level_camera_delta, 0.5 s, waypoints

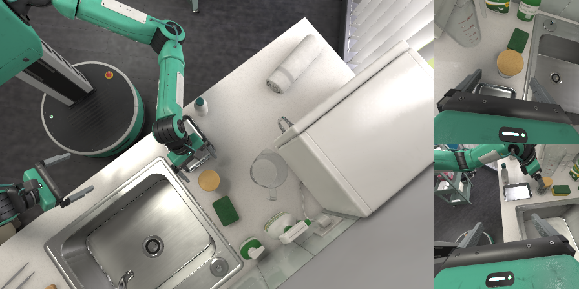R -401 895 43, 61 66 45, 63 -5 -78, 110. L -56 1036 70, 39 80 -45, -75 -1 -66, 110. Camera 1162, 0 99 14, 100 0 0

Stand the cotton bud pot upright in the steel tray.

R500500501500500500500 L500508486500500500500
